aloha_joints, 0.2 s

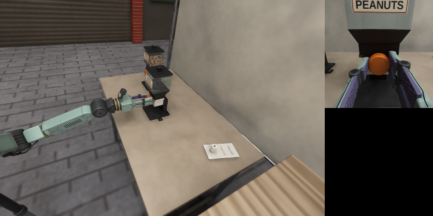R joints -100 44 87 111 142 18 -8, 816 253 116, 100 -2 0, -2 -100 0, 37. Torso joints 612. Base. Camera 554 -338 608, 40 65 -65, 89 -45 10
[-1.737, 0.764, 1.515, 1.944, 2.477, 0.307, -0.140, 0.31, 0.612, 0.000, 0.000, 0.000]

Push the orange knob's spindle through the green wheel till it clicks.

[-1.743, 0.749, 1.511, 1.952, 2.490, 0.318, -0.139, 0.45, 0.612, 0.000, 0.000, 0.000]
